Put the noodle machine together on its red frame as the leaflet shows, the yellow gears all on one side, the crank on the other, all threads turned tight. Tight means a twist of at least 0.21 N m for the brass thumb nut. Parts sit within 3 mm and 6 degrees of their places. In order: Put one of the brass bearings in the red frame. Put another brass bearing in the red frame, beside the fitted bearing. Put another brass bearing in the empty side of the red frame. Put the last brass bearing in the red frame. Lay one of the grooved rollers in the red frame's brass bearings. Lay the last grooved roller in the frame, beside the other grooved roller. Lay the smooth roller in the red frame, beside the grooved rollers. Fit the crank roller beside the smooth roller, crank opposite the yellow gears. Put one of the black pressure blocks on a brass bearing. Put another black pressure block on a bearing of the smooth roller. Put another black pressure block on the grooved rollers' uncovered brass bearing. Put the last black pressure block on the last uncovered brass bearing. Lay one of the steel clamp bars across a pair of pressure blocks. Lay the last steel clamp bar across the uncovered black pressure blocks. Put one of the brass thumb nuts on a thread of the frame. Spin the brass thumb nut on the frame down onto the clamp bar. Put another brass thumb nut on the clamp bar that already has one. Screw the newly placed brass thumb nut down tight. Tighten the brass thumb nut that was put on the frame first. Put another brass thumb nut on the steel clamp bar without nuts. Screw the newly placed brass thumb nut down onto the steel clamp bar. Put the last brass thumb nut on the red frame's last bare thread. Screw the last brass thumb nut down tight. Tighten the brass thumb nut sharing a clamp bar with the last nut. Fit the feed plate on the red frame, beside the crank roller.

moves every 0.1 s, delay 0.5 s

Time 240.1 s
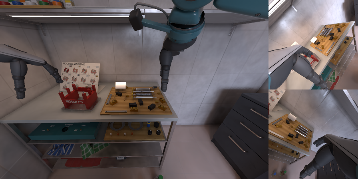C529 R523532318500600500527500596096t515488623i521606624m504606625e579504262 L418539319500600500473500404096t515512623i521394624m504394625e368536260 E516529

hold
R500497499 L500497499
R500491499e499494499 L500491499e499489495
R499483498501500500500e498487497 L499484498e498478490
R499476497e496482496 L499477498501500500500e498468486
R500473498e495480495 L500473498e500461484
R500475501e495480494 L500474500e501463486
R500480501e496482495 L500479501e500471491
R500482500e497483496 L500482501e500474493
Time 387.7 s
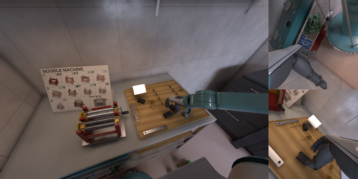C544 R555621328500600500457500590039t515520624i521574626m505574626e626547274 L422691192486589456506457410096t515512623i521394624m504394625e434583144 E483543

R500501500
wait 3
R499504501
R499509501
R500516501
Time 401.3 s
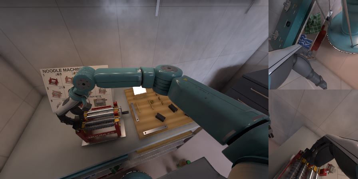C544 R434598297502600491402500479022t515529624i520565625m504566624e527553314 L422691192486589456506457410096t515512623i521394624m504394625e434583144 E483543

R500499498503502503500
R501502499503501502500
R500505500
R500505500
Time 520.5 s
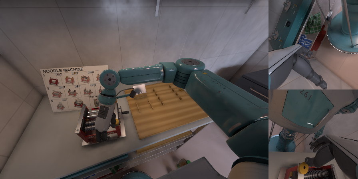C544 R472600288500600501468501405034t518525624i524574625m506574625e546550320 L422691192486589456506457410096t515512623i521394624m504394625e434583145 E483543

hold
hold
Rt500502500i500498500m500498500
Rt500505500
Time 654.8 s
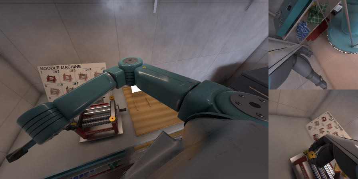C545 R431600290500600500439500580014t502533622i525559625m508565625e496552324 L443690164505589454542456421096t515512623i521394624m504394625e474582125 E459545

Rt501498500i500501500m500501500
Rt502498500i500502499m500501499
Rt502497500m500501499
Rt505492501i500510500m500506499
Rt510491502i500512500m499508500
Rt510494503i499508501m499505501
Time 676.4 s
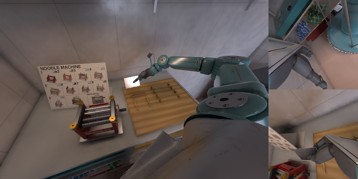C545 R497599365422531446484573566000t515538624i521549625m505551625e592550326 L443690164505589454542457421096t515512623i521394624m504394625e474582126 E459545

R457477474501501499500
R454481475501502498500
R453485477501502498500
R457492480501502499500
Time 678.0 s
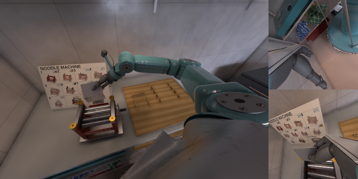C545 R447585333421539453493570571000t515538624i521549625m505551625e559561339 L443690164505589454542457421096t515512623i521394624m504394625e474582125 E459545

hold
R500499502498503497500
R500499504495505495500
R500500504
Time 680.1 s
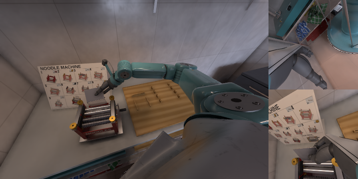C545 R446596334421542455500574568000t515538624i521549625m505551625e557565338 L443690164505589454542457421096t515512623i521394624m504394625e474582125 E459545

R502505500
hold
hold
Rt501507498i499496499m500497499
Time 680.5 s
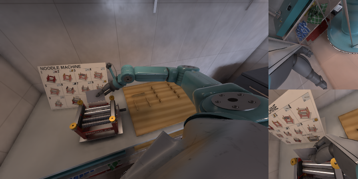C545 R448600335418534454494574566000t515538624i521549625m505551625e561567337 L443690164505589454542457420096t515512623i521394624m504394625e474582125 E459545

Rt499500500i500500501m500499500
Rt500499500i500501500m500501500
R500500500t500499500i500501500m500502500
Rt500499499i501506501m500502499
Rt501498499i500505500m500503499
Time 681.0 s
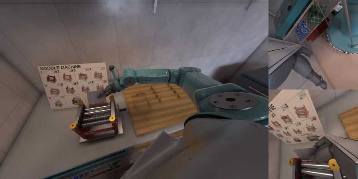C545 R448602335417532454492575566000t515538624i521549625m505551625e563568336 L443690164505589454542457420096t515512623i521394624m504394625e474582125 E459545

Rt501492500i501516499m500511500
Rt500487500i500521499m500514500
Rt500491500i500515499m500512500
Rt500497500m500506500
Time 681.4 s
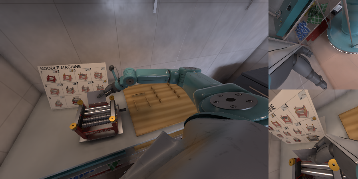C545 R448602335417532454492575566001t515535624i521549625m504552626e563568336 L443690164505589454542457420096t515512623i521394624m504394625e474582125 E459545

Rt500501500
hold
R502499501
R505498503
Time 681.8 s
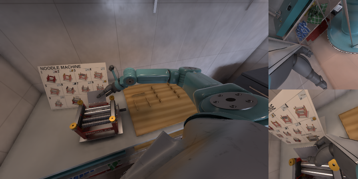C545 R448602335417532454492575566019t515528624i521561625m504562625e563568336 L443690164505589454542457420096t515512623i521394624m504394625e474582126 E459545

R511496506500500501500
R518494510e517486499
R523492513e521483498
R525490514e522484496
R527488515e523485494
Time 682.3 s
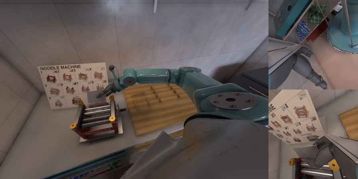C545 R449602335417532454492575566029t515525624i521569625m504568625e563568336 L443690164505589454542457420096t515512623i521394624m504394625e474582126 E459545

R529485516
R532483517
R533482518
R528484516
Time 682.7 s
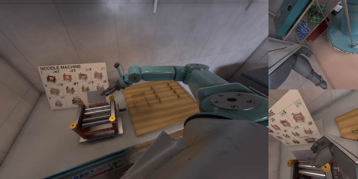C545 R456599339417531454491575566029t515525624i521569625m504568625e570563335 L443690164505589454542457420096t515512623i521394624m504394625e474582126 E459545

R520488511
R511493507
hold
hold
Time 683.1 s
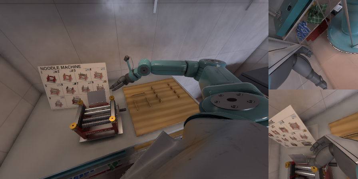C545 R466594345417531454491575566029t515525624i521569625m504568625e581556332 L443690164505589454542457420096t515512623i521394624m504394625e474582126 E459545

R500500500
hold
hold
hold
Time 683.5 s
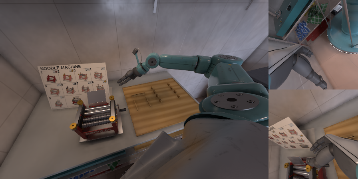C545 R477588351417531454491575566029t515525624i521569625m504568625e587551329 L443690164505589454542457420096t515512623i521394624m504394625e474582126 E459545

hold
hold
hold
hold
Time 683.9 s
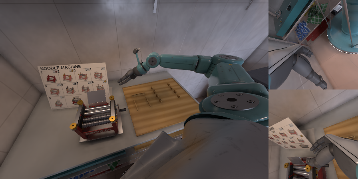C545 R477588351417531454491575566029t515525624i521569625m504568625e587551329 L443690164505589454542457420096t515512623i521394624m504394625e474582126 E459545

hold
hold
hold
hold
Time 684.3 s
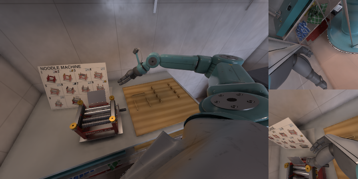C545 R477588351417531454491575566029t515525624i521569625m504568625e587551329 L443690164505589454542457420096t515512623i521394624m504394625e474582126 E459545

done
